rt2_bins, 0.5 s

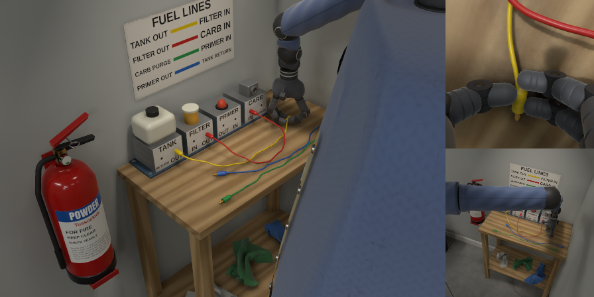R 445 -988 9, -1 0 -100, 100 -3 -1, 2, tips 0 -14 157, 15 6 160, -15 15 160. Base. Camera 64 424 919, 34 -75 -57, -92 -39 -4

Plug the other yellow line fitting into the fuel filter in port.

0 131 134 170 127 134 161 255 128 127 130 128 129 129 128 128 129 128 128 128
